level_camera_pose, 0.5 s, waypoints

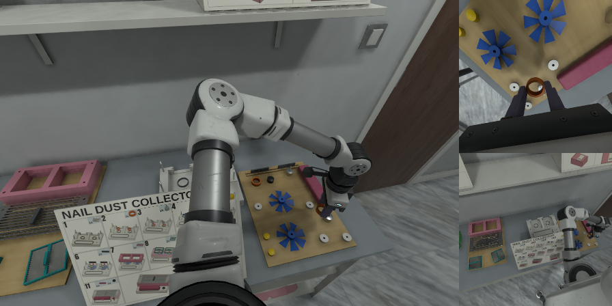R 302 581 349, 0 100 0, 22 0 98, 37. Base. Camera 673, 0 70 72, 100 0 0
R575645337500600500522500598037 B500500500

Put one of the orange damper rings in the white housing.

R534636359500600499567500574028
